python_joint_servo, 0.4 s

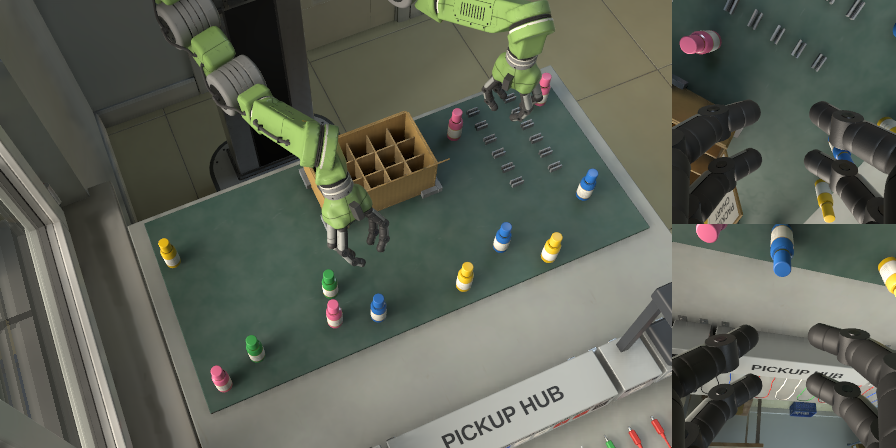R joints -15 30 25 63 146 107 56, 716 -27 274, 48 13 -87, -26 97 0, 31, tips 19 -23 146, 18 23 147, -18 23 146, -18 -24 147. L joints 23 8 79 26 120 148 -52, 535 386 284, 0 0 -100, 86 51 0, 30, tips 18 23 146, 18 -23 146, -18 -23 147, -18 22 147. Torso joints 807. Base. Camera 1333 -285 1647, -45 15 -88, 39 92 -4
right.servo_j([-0.262, 0.525, 0.443, 1.094, 2.548, 1.865, 0.979])
right.gripper.move(0.031)
right.move_thumb(0.019, -0.023, 0.146)
right.move_index(0.018, 0.023, 0.147)
right.move_middle(-0.018, 0.023, 0.146)
right.move_ring(-0.018, -0.024, 0.147)
left.servo_j([0.395, 0.141, 1.373, 0.453, 2.092, 2.586, -0.909])
left.gripper.move(0.030)
left.move_thumb(0.018, 0.023, 0.146)
left.move_index(0.018, -0.023, 0.146)
left.move_middle(-0.018, -0.023, 0.147)
left.move_ring(-0.018, 0.022, 0.147)
torso.move(0.807)
base.move(0.000, 0.000, 0.000)

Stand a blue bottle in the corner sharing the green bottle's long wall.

right.servo_j([-0.262, 0.529, 0.442, 1.096, 2.544, 1.871, 0.975])
right.move_index(0.018, 0.023, 0.146)
right.move_ring(-0.018, -0.024, 0.146)
left.servo_j([0.396, 0.140, 1.386, 0.442, 2.091, 2.588, -0.911])
left.move_index(0.018, -0.022, 0.146)
torso.move(0.789)
